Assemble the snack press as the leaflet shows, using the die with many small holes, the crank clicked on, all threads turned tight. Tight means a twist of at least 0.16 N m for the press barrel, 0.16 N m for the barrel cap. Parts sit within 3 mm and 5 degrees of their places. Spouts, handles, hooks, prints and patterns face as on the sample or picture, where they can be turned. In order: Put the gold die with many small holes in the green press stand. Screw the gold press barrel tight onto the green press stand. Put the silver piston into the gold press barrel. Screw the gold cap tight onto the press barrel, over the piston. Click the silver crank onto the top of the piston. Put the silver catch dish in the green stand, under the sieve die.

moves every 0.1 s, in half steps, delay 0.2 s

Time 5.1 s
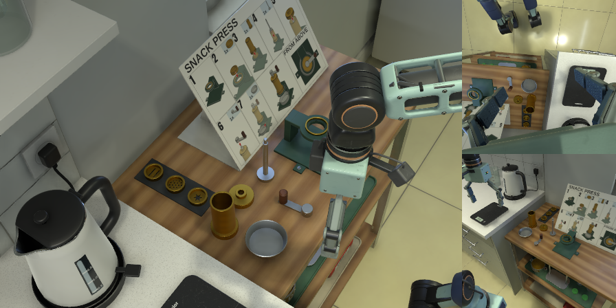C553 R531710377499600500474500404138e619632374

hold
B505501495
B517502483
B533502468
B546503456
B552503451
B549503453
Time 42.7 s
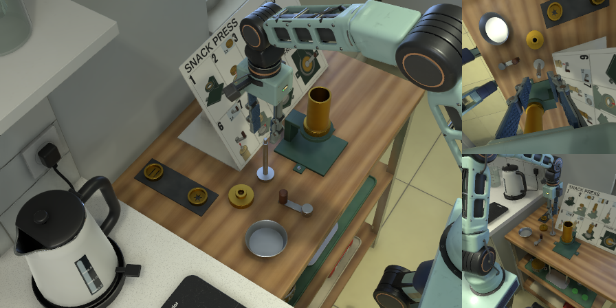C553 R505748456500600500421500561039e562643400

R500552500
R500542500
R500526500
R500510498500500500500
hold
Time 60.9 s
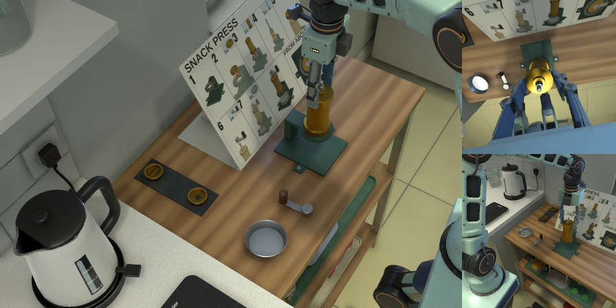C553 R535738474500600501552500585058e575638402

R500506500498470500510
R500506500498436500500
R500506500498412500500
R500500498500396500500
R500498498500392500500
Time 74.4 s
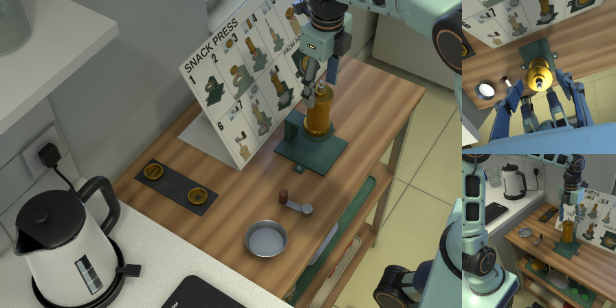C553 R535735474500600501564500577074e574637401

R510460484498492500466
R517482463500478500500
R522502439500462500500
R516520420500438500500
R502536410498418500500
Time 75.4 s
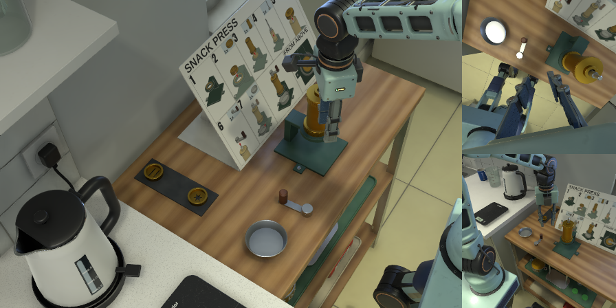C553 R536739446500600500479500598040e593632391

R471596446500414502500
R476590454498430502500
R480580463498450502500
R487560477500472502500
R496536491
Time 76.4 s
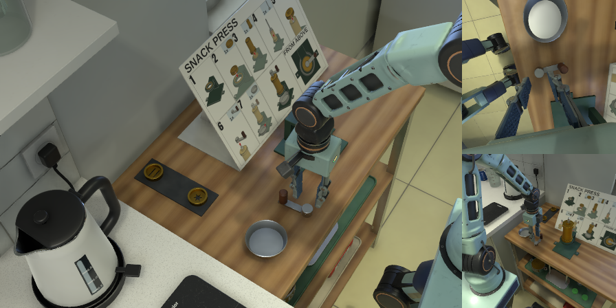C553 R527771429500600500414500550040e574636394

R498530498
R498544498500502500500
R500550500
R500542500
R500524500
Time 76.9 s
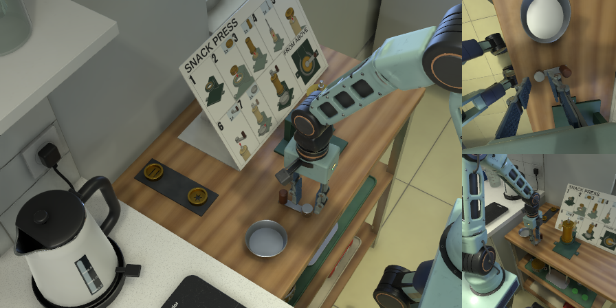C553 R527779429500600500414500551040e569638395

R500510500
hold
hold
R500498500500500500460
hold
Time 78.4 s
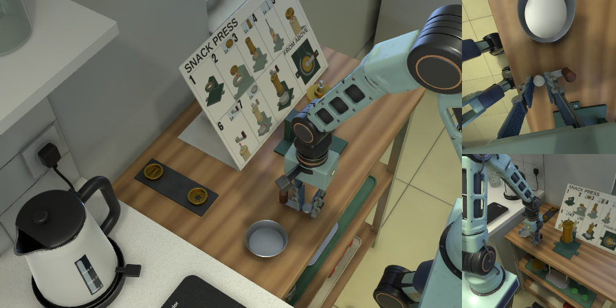C553 R527782429500600500414500552025e565640397

R513402523500558500500
R514396528500578500500
R515392532500586498500
R517392533498590498500
R516392538500592500500
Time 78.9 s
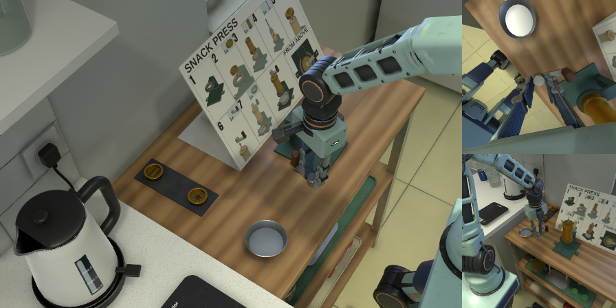C553 R530757435499600500449499586025e582634391

R515396544500592500500
R514404558500592498500
R510418572500588498500
R505440579500566498500
R499460580500542500500
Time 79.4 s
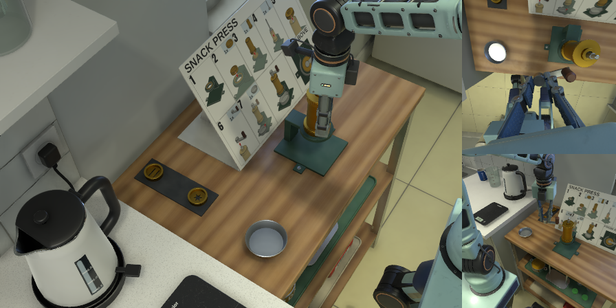C553 R534727450500600500540500592025e594632390

R494478562500522500500
R495488540
R496494518502502498500
R499498504
hold
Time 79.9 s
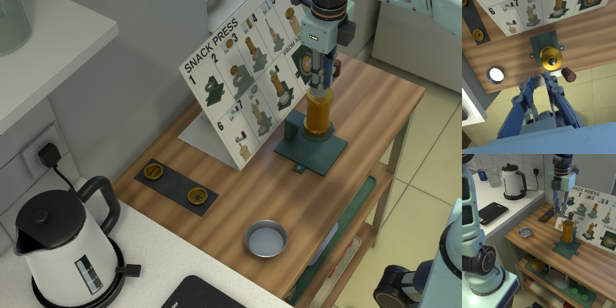C553 R534721463500600499558501581025e585633394

hold
R501500513
R504500528
R507504543500502500500
R509506549502504500500
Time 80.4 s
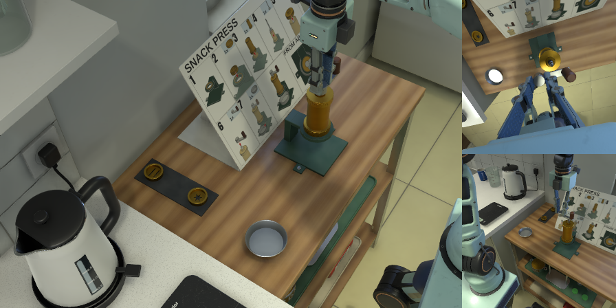C553 R534721465500600500558500581025e584634395

R508512539
R504514519
R502514509
R500512502
R500508500
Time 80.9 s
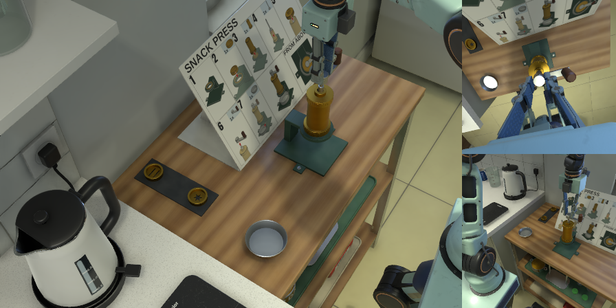C553 R535724474500600500560500580025e578636399

hold
hold
hold
R500506500
R500512500
R500518500
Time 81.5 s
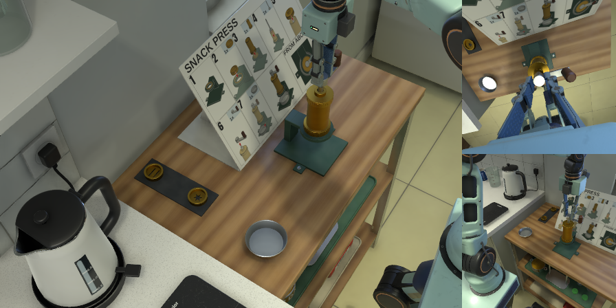C553 R535725475500600501560500580025e577636399

R500518500
R500522500
R500532500
R500538498
R500538498
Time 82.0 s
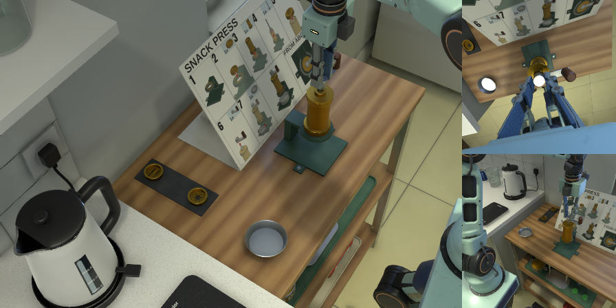C553 R535727475499600501560499580025e576636400

R500534498
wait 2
R500526500
R500518500
R500508500
R500496498
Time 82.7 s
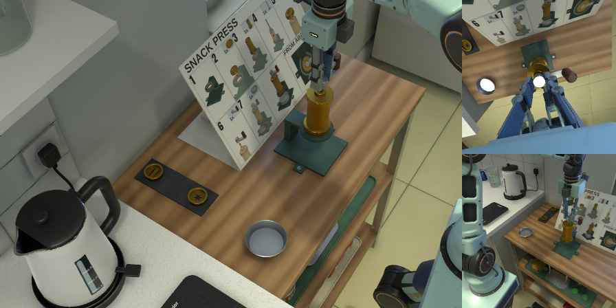C553 R535729475500600502560499580025e576637400

R500488498
R500482498
R500486500
R500494500
hold
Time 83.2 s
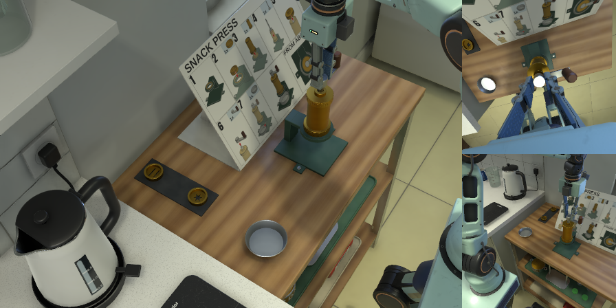C553 R535727475500600501560499580025e577636399

hold
R500502500
R500508500
R500512500
R500510498500500502513
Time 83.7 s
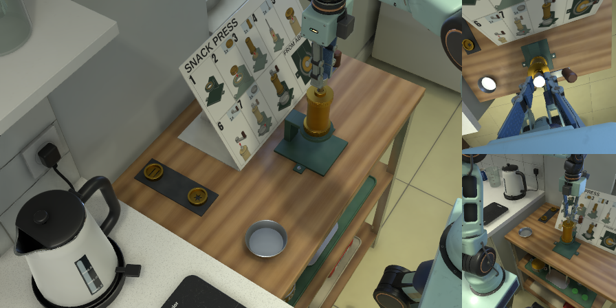C553 R535727475500600501560499580025e577636399

R500504498
hold
hold
R500500500
R500488500
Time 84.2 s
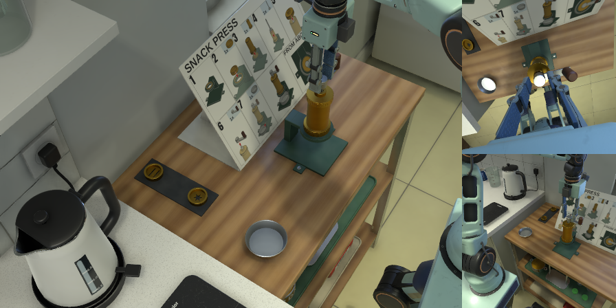C553 R535729474499600500560500580038e577636400

R500470500
R500452500
R498444498500500500540
R487458483502494502540
R474480461505488507540
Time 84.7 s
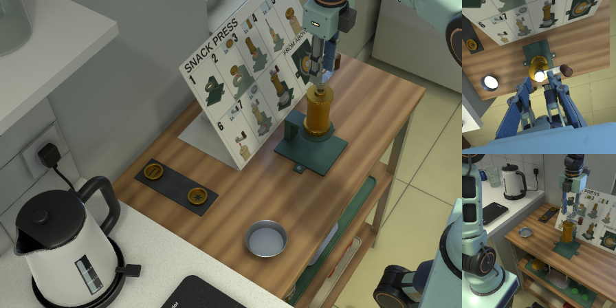C553 R535719474499600501560500580039e579636399

R459504435511476517540
R449518419515464526540
R446538410515454534539
R448558412514448540500
R453574416511446543500
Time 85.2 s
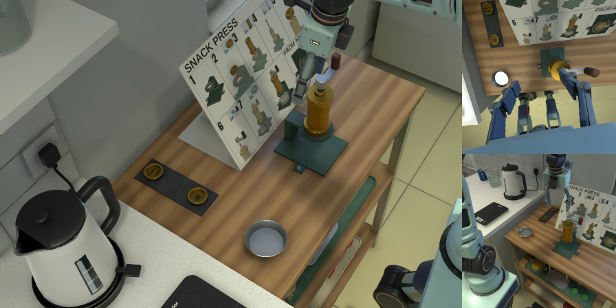C553 R526720459483598507541500591094e592632392

R462578422505450542500e536500504
R470574434502458535500
R478560450500468529500
R481556455497470524500
R481558455495470523500
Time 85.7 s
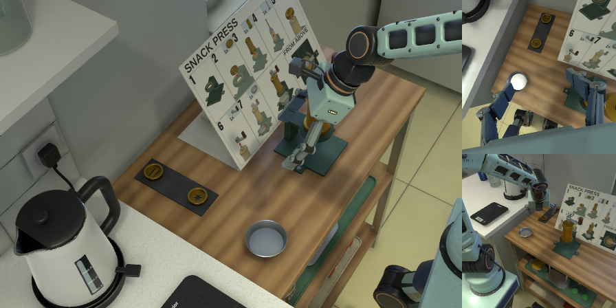C553 R514740437446584497494500600112e604631390

R479558456494468525500
R479556456496468528500
R475562449493466531500
R473570439489462532500
R473578439488464528500
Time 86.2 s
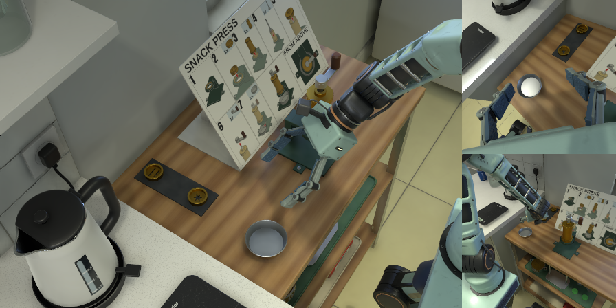C553 R509757423432568473464500593112e572637394

R476580443489470522500e371600561
R483568457493480515500e406586543
R491550475496490507500
R498528491
hold
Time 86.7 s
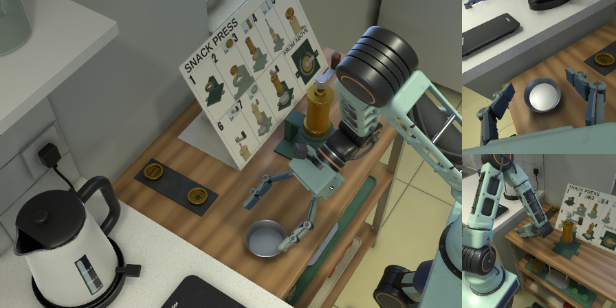C553 R503774411430553453444499583112e544657406

R500502500
hold
hold
R500508498
R500520498498500500500
R500532498
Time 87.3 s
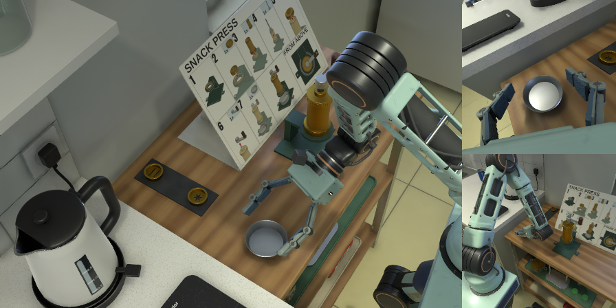C553 R503777410430553452443499582112e541660408

R500536500
R500528500
R500518500
hold
R500502500
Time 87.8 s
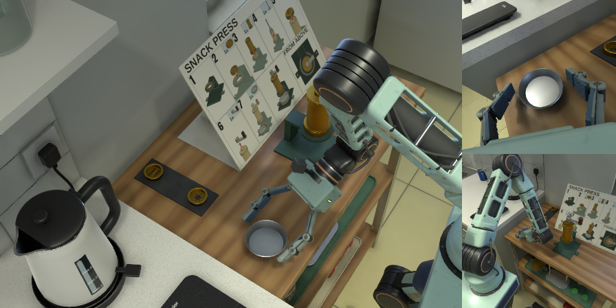C553 R503785410430553452443500582112e536668412

R500500500500500500472
hold
hold
hold
hold
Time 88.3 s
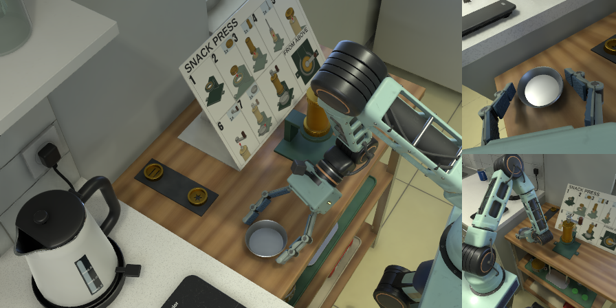C553 R503785410430553452443500582104e536668412

hold
hold
R500500500500500500493
R500500500500500500504
hold
hold
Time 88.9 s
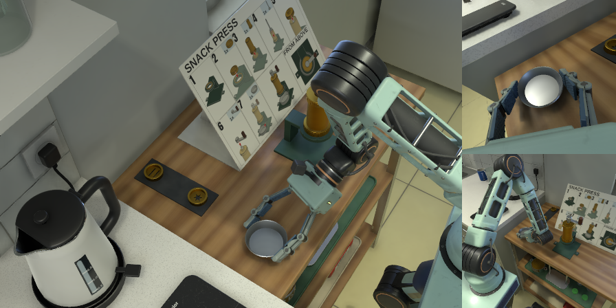C553 R503785410430553452443500582089e536668412

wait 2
R503490503
R512478509500502500500
R536472524500506500500
R558474542500510500500e525484524
R578480556500514500500e526496541
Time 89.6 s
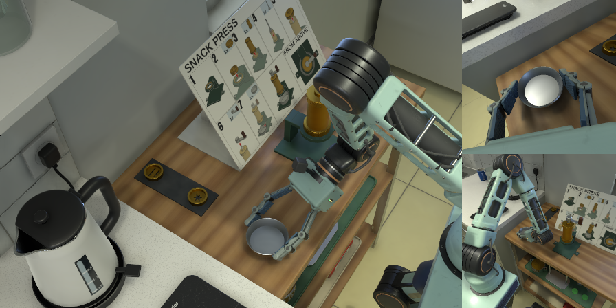C553 R504783411430553452444500583089e538666412

R587488567500518500500e528504558
R595496570500522500500e531514571
R597500571498524500500e534522575
R597502571498524500500e540526579
R594502574500524500500e545526576
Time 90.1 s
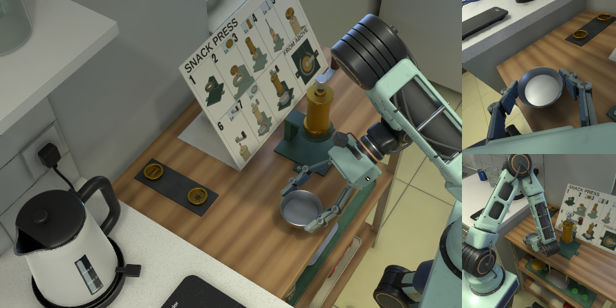C553 R525778427423553464457500590089e545665425

R584500580500522500500e547522566
R578496591500524500500e550518558
R562494600500524500500e543516547
R546498607500522498500
R530506605500516498500
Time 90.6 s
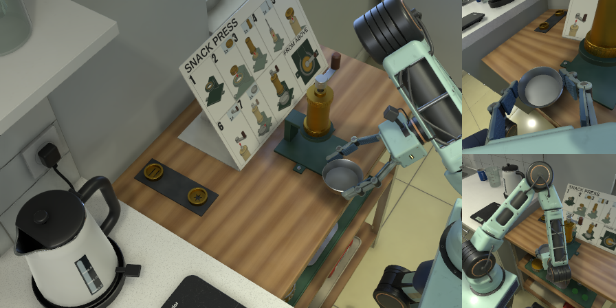C553 R550778448417552481478500598089e558671444

R519512599502512500500
R511514570e511524523
R505512542e503520515
R500506518
R499502504500502500500
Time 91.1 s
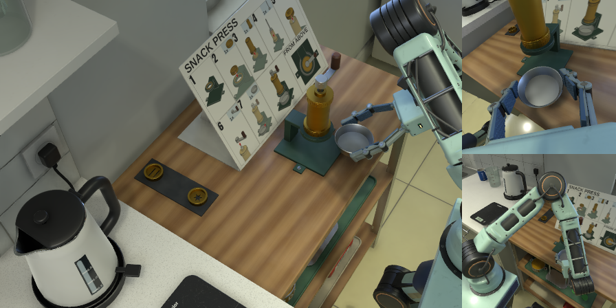C553 R558780474415553492491501600089e565677453

R500500500
hold
R498500500
R486500499
R470502497
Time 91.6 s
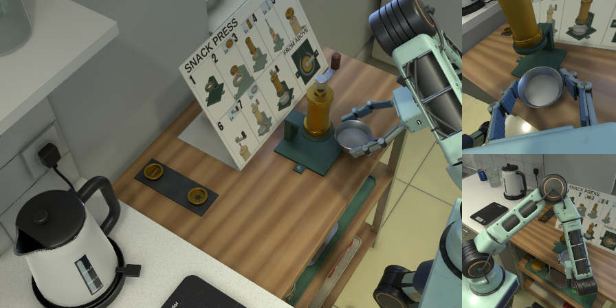C553 R558781476415553493492500600089e566678454

R452502495
R440502495
R435502496e464490469
R437504496e463494471
R446504496
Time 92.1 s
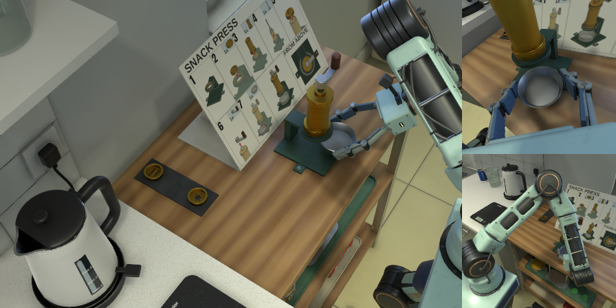C553 R546781475415553493492501600089e561676450

R460506497
R478510497
R492512498
R498508500
R500504500500500498500
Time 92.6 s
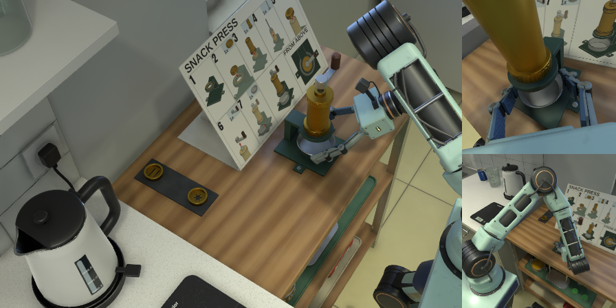C553 R535783474415553493492500600089e555676445

hold
hold
R500504500500500500519
hold
hold
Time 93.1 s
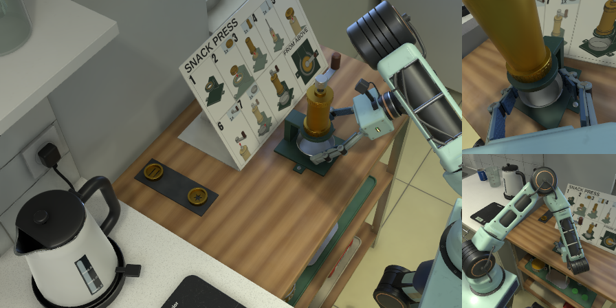C553 R535783474415553493492500600091e554676445

hold
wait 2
R508498502
R522496503
R542490503
R567482505
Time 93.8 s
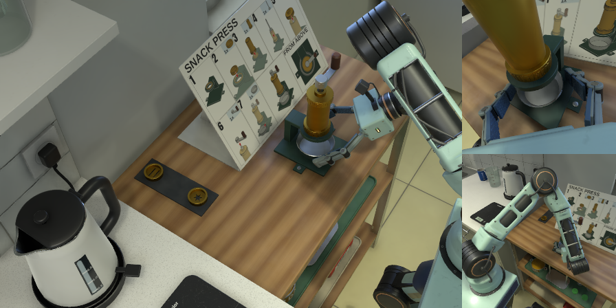C553 R536783475415553493492500600108e555676446

R579470505e535492518
R576460507e534486512
R562460506e529482507
R542468503
R522480501
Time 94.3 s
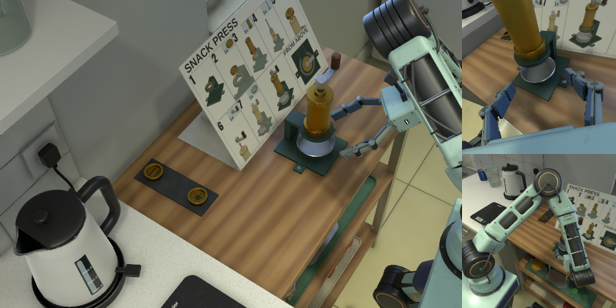C553 R553777476415553493492500600108e563674449

hold
hold
hold
hold
hold
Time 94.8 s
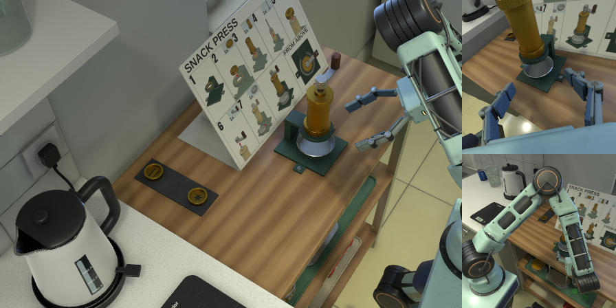C553 R559772476415553493492500600108e566672450

hold
hold
hold
hold
hold
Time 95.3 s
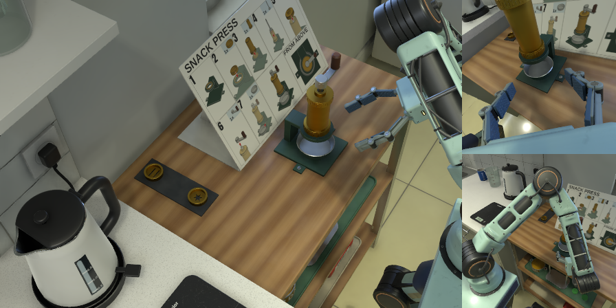C553 R559772476415553493492500600108e566672450

hold
hold
hold
hold
hold
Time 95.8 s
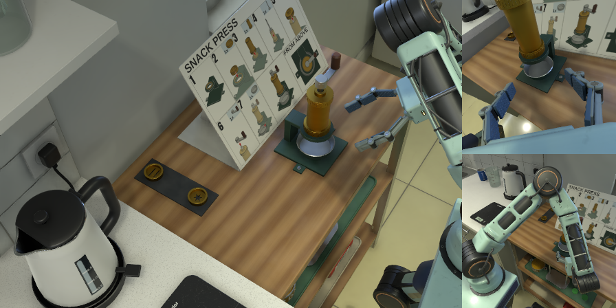C553 R559772476415553493492500600108e566672450

done
